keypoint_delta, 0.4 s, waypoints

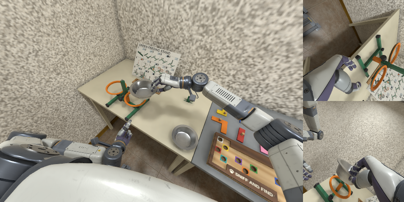R 15 390 413, -67 73 14, -72 -68 15, 1, tips 15 38 124, 23 54 126, 7 54 125, -10 43 56, -22 41 51. L -135 556 298, 37 0 93, 40 -91 -16, 46, tips 15 -17 125, 24 -77 126, 7 -77 125, -9 -40 66, -22 -39 60. Base. Head 17 50. Camera 1500, 0 76 65, 100 0 0

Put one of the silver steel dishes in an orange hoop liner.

R440538544496496503503502502t502516494i498491497m498492496r500500500l501499501 L500500500498504501502496499t500500500i500500500m500500500r500500500l500500500 B500500500
